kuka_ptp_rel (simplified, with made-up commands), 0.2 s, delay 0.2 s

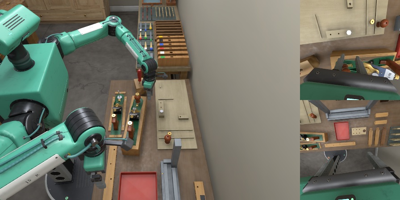R joints 14 118 9 118 125 -96 29, 376 -438 523, 0 0 -100, 0 -100 0, 110. L joints 88 38 -102 99 93 -67 38, 586 131 186, -1 -20 -98, -37 -91 19, 35. Torso joints 691. Base. Camera 497 -705 1116, 7 65 -76, 99 -12 -1

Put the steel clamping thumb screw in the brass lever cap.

R: PTP_REL {A1 0.09, A2 0.03, A3 0.03, A4 0.07, A5 0.06, A6 -0.03, A7 0.06}
L: PTP_REL {A1 -1.77, A2 -6.35, A3 -1.66, A4 -9.17, A5 -0.26, A6 -1.45, A7 6.87}
